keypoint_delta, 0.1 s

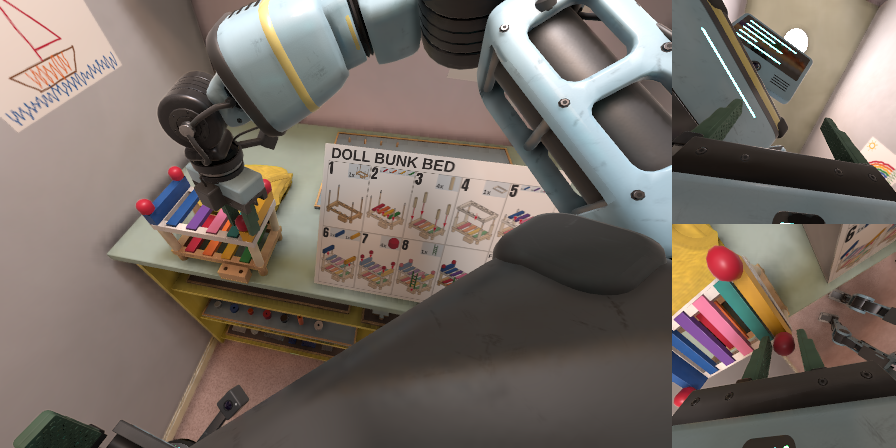R -166 369 314, 0 100 0, 86 0 -52, 36. L -144 241 -11, 17 -98 10, -93 -13 35, 110. Base. Head -30 50. Camera 547, 0 76 64, 100 0 0

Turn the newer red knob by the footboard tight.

R500500499491499474507499528 L500500500 B500500500
